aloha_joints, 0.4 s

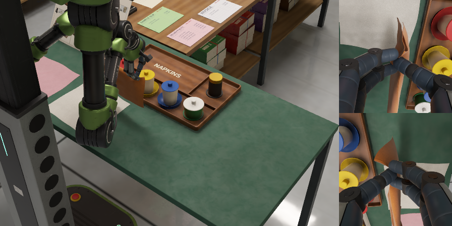R joints -26 -23 147 -16 -88 -158, 321 -137 1000, -2 0 -100, -100 1 2, 0, tips 0 -7 144, 12 0 146, -12 -2 145. L joints -47 -13 139 -27 -96 -145, 322 37 1001, -1 0 -100, 100 -2 -1, 0, tips 0 6 140, 12 -5 142, -12 -3 145. Torso joints 685. Base. Camera -773 -1144 2168, 58 45 -67, 61 -79 -1
[-0.814, -0.226, 2.429, -0.475, -1.671, -2.523, 0.00, 0.000, 0.006, 0.140, 0.012, -0.005, 0.142, -0.012, -0.003, 0.145, -0.456, -0.406, 2.560, -0.288, -1.529, -2.753, 0.00, 0.000, -0.007, 0.144, 0.012, 0.000, 0.146, -0.012, -0.002, 0.145, 0.685, 0.000, 0.000, 0.000]

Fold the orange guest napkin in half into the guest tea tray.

[-0.696, -0.077, 2.423, -0.421, -1.759, -2.668, 0.00, 0.000, -0.014, 0.128, 0.012, 0.007, 0.136, -0.012, 0.019, 0.132, -0.387, -0.202, 2.546, -0.250, -1.699, -2.856, 0.00, 0.000, 0.024, 0.125, 0.012, -0.025, 0.131, -0.012, -0.025, 0.130, 0.685, 0.000, 0.000, 0.000]
